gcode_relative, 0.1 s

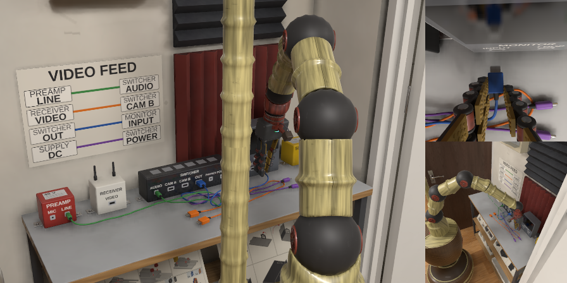R 717 -87 839, 20 8 -98, 35 -94 -1, 19. Camera -718 362 1498, 92 -18 -36, -19 -98 0

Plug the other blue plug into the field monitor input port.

G91 G1 X3.4 Y1.1 Z-3.5 A0.0 B0.0 C0.0 S0.0
